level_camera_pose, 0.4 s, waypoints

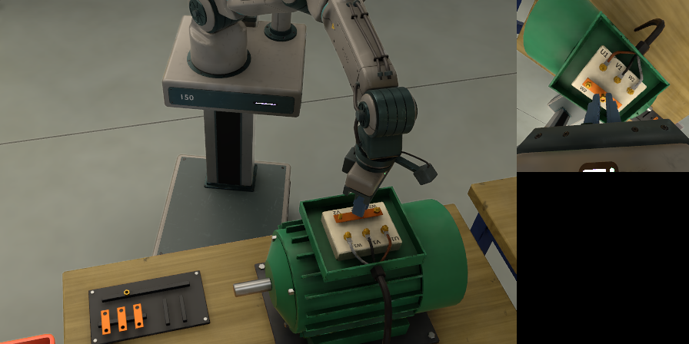R 203 828 679, -2 100 0, -51 -1 -86, 10. Camera 1128, 2 74 67, 100 -3 0
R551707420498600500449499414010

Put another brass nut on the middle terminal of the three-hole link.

R551710420498600500449499414000
